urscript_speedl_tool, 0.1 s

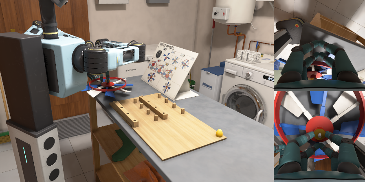R -201 477 1367, 0 100 0, 19 0 -98, 22, tips 18 -18 130, 19 20 130, -19 4 130, -19 -6 130. L -288 508 1498, 13 99 -11, 66 0 75, 0, tips 19 5 130, 19 -8 130, -19 -7 130, -19 7 130. Base. Camera 553, 0 37 93, 100 0 0

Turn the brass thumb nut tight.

speedl(in_tool([-0.005, -0.025, 0.000, 0.00, -0.01, 1.26]), a=5) # right
rq_move(239) # right
set_thumb([0.000, 0.000, 0.000]) # right
set_index([0.000, 0.000, 0.000]) # right
set_middle([0.000, 0.000, 0.000]) # right
set_ring([0.000, 0.000, 0.000]) # right
speedl(in_tool([0.000, 0.000, 0.000, 0.00, 0.00, 0.00]), a=5) # left
rq_move(255) # left
set_thumb([0.000, 0.000, 0.000]) # left
set_index([0.000, 0.000, 0.000]) # left
set_middle([0.000, 0.000, 0.000]) # left
set_ring([0.000, 0.000, 0.000]) # left
set_base([0.000, 0.000, 0.00])
